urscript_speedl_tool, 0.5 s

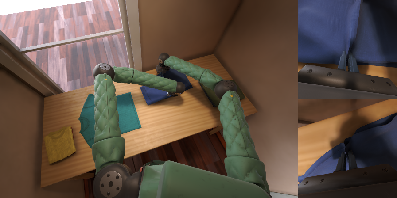R 120 983 778, 0 100 0, 96 0 29, 9. L 185 982 586, -12 92 36, 95 0 32, 7. Base. Camera 1001, 0 88 47, 100 0 0

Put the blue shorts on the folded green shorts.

speedl(in_tool([0.001, -0.001, -0.024, -0.01, 0.01, 0.00]), a=5) # right
rq_move(240) # right
speedl(in_tool([0.009, 0.000, -0.016, -0.01, -0.02, 0.00]), a=5) # left
rq_move(241) # left
set_base([0.000, 0.000, 0.000])
